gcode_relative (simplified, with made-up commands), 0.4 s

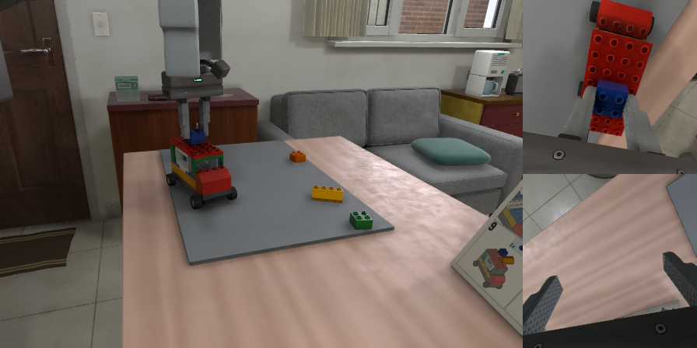R 457 -74 1162, 0 0 -100, 0 100 0, 110. L 364 363 972, 0 0 -100, -82 -57 0, 30. Base. Camera 510 -375 1184, -1 92 -38, 100 2 2

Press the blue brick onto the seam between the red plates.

T2 G91 G1 X0.7 Y0.8 Z-4.7 A-0.4 B-0.3 C0.0 S18.6
